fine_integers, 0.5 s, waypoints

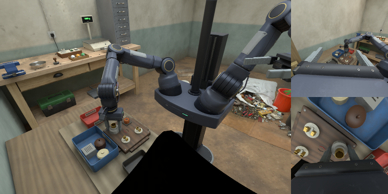R 548 -134 52, 0 0 -100, 66 -75 0, 51. L 304 326 433, 63 -77 -7, -78 -63 -7, 110. Base. Camera 816 380 591, -59 -60 -54, -71 71 -2
54850,-13409,5174,29375,11064,27,5082,30403,32619,43316,17510,-9048,16860,11000,0,0,0

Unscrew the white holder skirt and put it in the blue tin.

54881,-13297,5220,18844,25128,25,4137,30398,32624,43322,17504,-9056,16874,11000,5,2,-2
